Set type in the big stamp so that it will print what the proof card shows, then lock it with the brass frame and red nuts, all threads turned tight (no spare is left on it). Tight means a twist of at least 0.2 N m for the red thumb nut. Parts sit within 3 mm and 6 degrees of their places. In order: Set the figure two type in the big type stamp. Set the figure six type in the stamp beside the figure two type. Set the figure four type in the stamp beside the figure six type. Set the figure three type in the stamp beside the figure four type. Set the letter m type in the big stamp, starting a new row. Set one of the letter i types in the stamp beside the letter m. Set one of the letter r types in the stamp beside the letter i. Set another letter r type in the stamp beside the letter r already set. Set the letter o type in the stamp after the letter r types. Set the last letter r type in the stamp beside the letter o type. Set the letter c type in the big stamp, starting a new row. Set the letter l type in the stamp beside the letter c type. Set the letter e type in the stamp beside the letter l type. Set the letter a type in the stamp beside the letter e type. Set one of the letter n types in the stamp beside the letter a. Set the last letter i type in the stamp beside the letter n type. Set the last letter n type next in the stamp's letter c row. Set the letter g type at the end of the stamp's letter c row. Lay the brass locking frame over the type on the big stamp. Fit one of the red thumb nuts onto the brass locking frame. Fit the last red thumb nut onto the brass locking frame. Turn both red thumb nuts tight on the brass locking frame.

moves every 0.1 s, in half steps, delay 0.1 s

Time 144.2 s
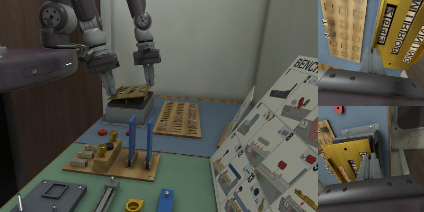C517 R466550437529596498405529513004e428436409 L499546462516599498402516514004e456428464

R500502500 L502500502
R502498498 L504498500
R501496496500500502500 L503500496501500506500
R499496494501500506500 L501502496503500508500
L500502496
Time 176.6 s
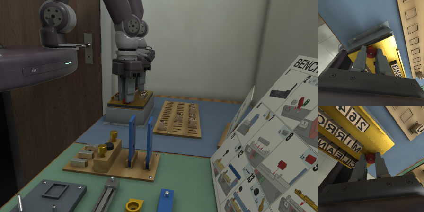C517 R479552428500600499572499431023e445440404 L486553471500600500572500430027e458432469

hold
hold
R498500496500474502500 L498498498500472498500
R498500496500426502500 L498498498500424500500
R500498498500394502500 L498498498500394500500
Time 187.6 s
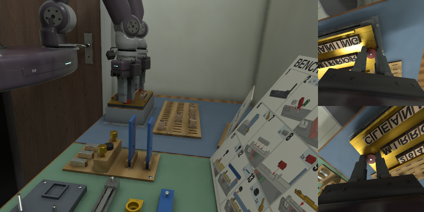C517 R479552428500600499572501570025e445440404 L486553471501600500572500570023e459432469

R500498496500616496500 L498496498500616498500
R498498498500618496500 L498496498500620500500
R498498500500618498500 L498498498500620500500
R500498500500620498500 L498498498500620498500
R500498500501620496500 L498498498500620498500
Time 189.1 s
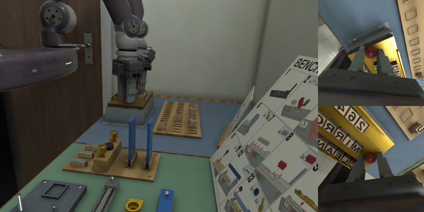C517 R479552428500600498574498433032e445440404 L486553471500600500574500433032e458432469

R498498498500406502500 L498498498500406500500
R498498498500386502500 L498498498500386500500
R498500498500382502500 L498498498500382500500
R498498500500382502500 L498498498500384500500
R498498498500382502500 L498498498500382500500
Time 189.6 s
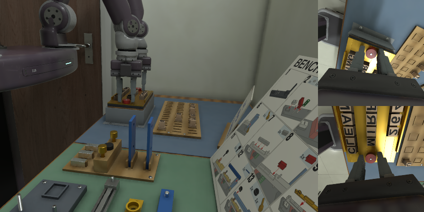C517 R479552428501600498596500528032e445440404 L486553471501600500596499528032e458432469

R498498498500384502500 L498498498500382500500
R498498498500384502500 L498498498500384500500
R498498498500384502500 L498498498500384500500
R500500498500382502500 L498498498500382502500
R498500498498382502500 L498498498500382502500
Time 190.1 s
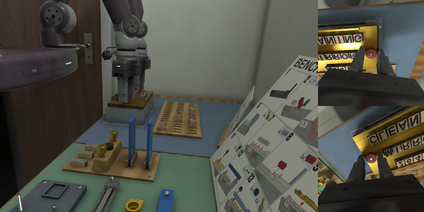C517 R479552428501600499516501599032e445440404 L486553471501600500516500599032e459432469

R498498498498384502500 L500498498500384500500
R498498498500382502500 L498498498500382500500
R498498498500384502500 L498498498500384500500
R498498498500384502500 L498498498500384500500
R498498498500392502492 L498498498500392500492
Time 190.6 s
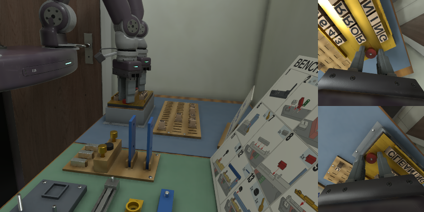C517 R479552428500600499418501557032e445440404 L486553471501600500418501557032e459432469

R498498498500434500500 L498498500500434500500
R500498498500478500492 L498498500500478500500
L498498498500498500492
R500498500500500500492
L498498498500500500492
R500498500500508498500 L498498498500508500500
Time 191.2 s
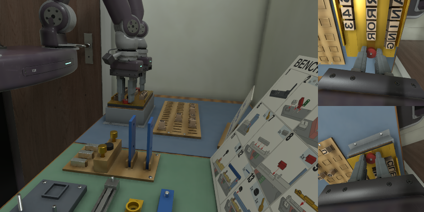C517 R479552428500600499405500531025e445440404 L486553471501600500405501530023e459432469

R500498500500550498500 L498498498500550500500
R500498498500596498500 L498498498500598498500
R500498498500616498500 L498498498500618498500
R500498500501618496500 L496498499502618500492
R500498498500620496500 L496498499502618500500
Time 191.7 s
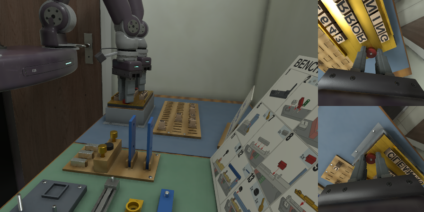C517 R479552428499600498446501584026e445440404 L487553471501600500447501585025e459432469

R500498498500620496500 L496498499500620500500
R500498498500620496500 L496498499500620500500
R498498498500620498500 L498498500500618500500
R498498498500618498500 L498498500500618500492
R498498498500618498500 L498498498500618498500
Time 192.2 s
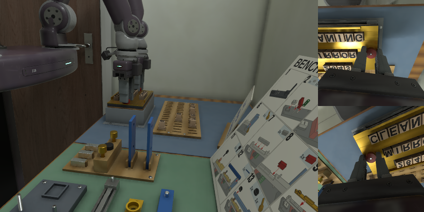C517 R479552428500600498554501584025e445440404 L486553471500600500553500585026e459432469

R498500500500618496500 L498498498500620498500
R498500500500620496500 L498498498500620500500
R500498500502620498500 L498498498500618500500
R500498500502618498500 L498498498500618500500
R500498500500620496500 L498498498500620500500
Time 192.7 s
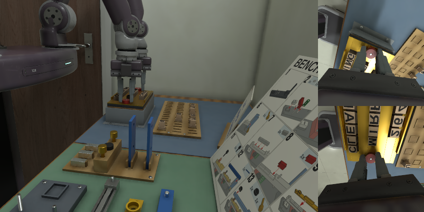C517 R479552428500600499599500488026e445440403 L486553471501600500599499488025e459432469

R500498500500610496500 L498498498500610500500
R502498500500570498500 L498498498500570500500
hold
hold
R500498498500500498492
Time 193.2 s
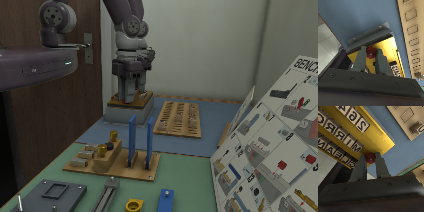C517 R479552428499600498573499431024e445440404 L486553471500600500573500431025e459432469

hold
R500498498500500498510 L498498498500502500510
R500498498500500498508 L498498498500502500507
hold
hold
R498496498 L498494500
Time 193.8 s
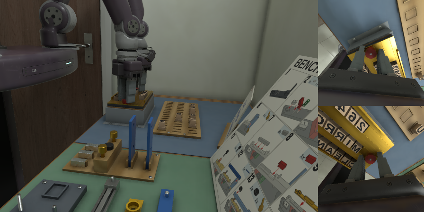C517 R479552428500600498573499431032e445440404 L486553471500600500572500431032e459432469

R498482498 L498482500
R498464496500500500510 L496468499500500498509
R490440487 L495442505
R483422474500500500520 L492422515500500500521
R475418459 L485418528
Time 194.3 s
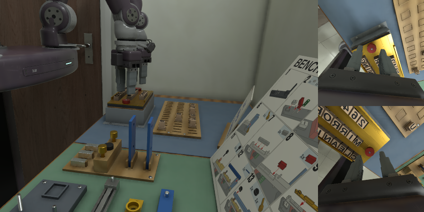C517 R478540425501600498573498431062e439432399 L486541473501600500572499431062e449424469

R470426451500500500508 L483424538500500502508
R475446459 L486444534
R482464470 L491462523
R492482485 L495482511
R497494494
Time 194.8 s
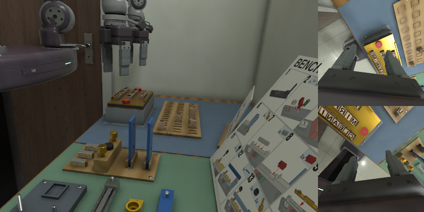C517 R472527416501600499573499431070e430423390 L482528481501600500572499431070e438418471

hold
hold
hold
hold
hold
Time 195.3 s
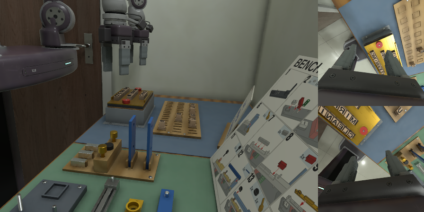C517 R473527416501600498573499431070e430423390 L483528481500600500572500431070e439418471

hold
hold
hold
hold
hold
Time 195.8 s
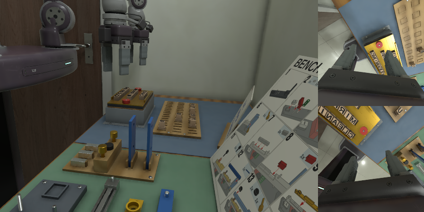C517 R473527416501600498573499431070e430423390 L483528481500600500572500431070e439418471

done
